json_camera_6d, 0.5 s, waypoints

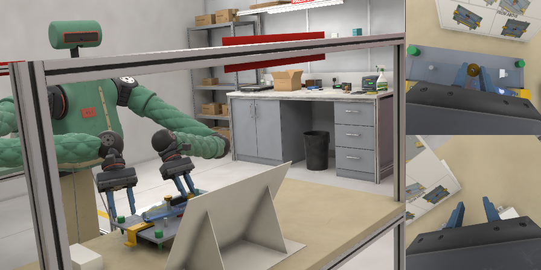R -225 218 1287, 27 90 -34, -92 14 -36, 43. L -48 197 1542, 44 84 -32, -79 18 -59, 27. Base. Camera 616, -8 -98 -18
{"right": {"position": [-0.225, 0.218, 1.287], "rotation": [0.274, -0.413, -0.869, -0.923, 0.142, -0.358], "gripper": 0.043}, "left": {"position": [-0.048, 0.197, 1.542], "rotation": [0.441, -0.511, -0.738, -0.785, 0.179, -0.593], "gripper": 0.027}, "base": [0.000, 0.000, 0.000]}

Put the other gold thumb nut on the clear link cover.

{"right": {"position": [-0.225, 0.218, 1.287], "rotation": [0.271, -0.411, -0.870, -0.924, 0.143, -0.356], "gripper": 0.043}, "left": {"position": [-0.048, 0.215, 1.547], "rotation": [0.441, -0.510, -0.739, -0.785, 0.179, -0.593], "gripper": 0.017}, "base": [0.000, 0.000, 0.000]}
